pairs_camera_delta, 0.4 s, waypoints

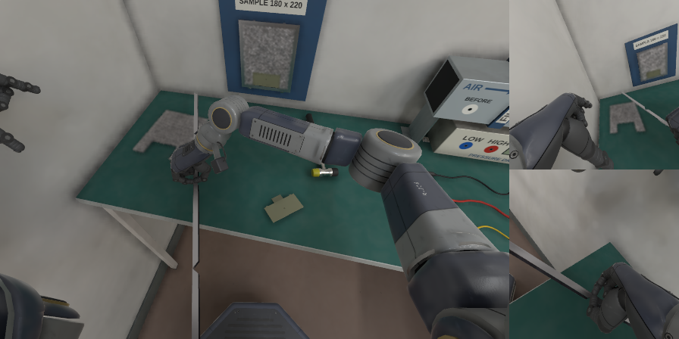R -163 35 608, -1 61 80, -99 10 -8, 0, tips 18 38 106, 19 50 107, 7 45 62, -10 44 55, -22 42 51. L -407 -95 402, 30 29 91, 8 94 -33, 72, tips 15 12 123, 15 -106 124, 6 -44 74, -10 -40 66, -21 -39 60. Base. Head 1 53. Camera 563, 0 -60 -80

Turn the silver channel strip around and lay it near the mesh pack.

R: position x=+19 y=+9 z=-6 rotation rx=+0.4 ry=-10.4 rz=-13.9 grip=+1 thumb thumb_x=+2 thumb_y=+11 thumb_z=-5 index index_x=+3 index_y=-10 index_z=-8 middle middle_x=+0 middle_y=+0 middle_z=+1 ring ring_x=+0 ring_y=+0 ring_z=+0 little little_x=+0 little_y=+0 little_z=+0 | L: position x=+0 y=+0 z=+0 rotation rx=+0.1 ry=+0.0 rz=+0.0 grip=-1 thumb thumb_x=+0 thumb_y=+0 thumb_z=+0 index index_x=+0 index_y=+0 index_z=+0 middle middle_x=+0 middle_y=+0 middle_z=+0 ring ring_x=+0 ring_y=+0 ring_z=+0 little little_x=+0 little_y=+0 little_z=+0 | base forward=+0 left=+0 turn_left=+0.0 | head pan=+0.1 tilt=+0.0
